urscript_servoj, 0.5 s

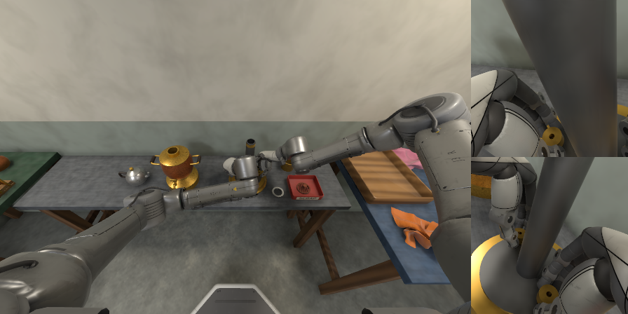R joints 82 48 -121 96 51 0 60, 638 -116 53, -19 19 -96, 71 71 0, 16, tips 16 33 134, 25 65 135, 6 67 136, -11 60 131. L joints 45 15 -68 92 8 -101 124, 636 -7 55, 19 -18 -96, -70 -71 0, 17, tips 16 -34 134, 25 -67 136, 7 -67 135, -11 -60 131. Torso joints 705. Base. Head 0 46. Camera 138 0 684, 69 0 -72, 0 -100 0
servoj([1.4242, 0.8447, -2.1138, 1.6712, 0.8868, -0.0067, 1.0424]) # right
rq_move(215) # right
set_thumb([0.016, 0.033, 0.134]) # right
set_index([0.025, 0.065, 0.135]) # right
set_middle([0.006, 0.067, 0.136]) # right
set_ring([-0.011, 0.060, 0.131]) # right
servoj([0.7938, 0.2603, -1.1857, 1.6143, 0.1356, -1.7549, 2.1659]) # left
rq_move(214) # left
set_thumb([0.016, -0.034, 0.134]) # left
set_index([0.025, -0.067, 0.136]) # left
set_middle([0.007, -0.067, 0.135]) # left
set_ring([-0.011, -0.060, 0.131]) # left
set_torso([0.705])
set_base([0.000, 0.000, 0.0000])
set_head([0.0002, 0.7997])

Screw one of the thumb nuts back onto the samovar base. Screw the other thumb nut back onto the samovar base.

servoj([0.9260, 0.8577, -1.4827, 1.8906, 0.2960, -0.9754, 1.8615]) # right
rq_move(254) # right
set_thumb([0.017, 0.048, 0.130]) # right
set_index([0.024, 0.057, 0.133]) # right
set_middle([0.006, 0.059, 0.133]) # right
set_ring([-0.011, 0.059, 0.131]) # right
servoj([0.8728, 0.5794, -1.3173, 1.7680, 0.3498, -1.0464, 1.5695]) # left
rq_move(251) # left
set_thumb([0.017, -0.049, 0.130]) # left
set_index([0.023, -0.055, 0.132]) # left
set_middle([0.007, -0.061, 0.133]) # left
set_ring([-0.011, -0.060, 0.132]) # left
set_base([0.000, 0.000, 0.0003])
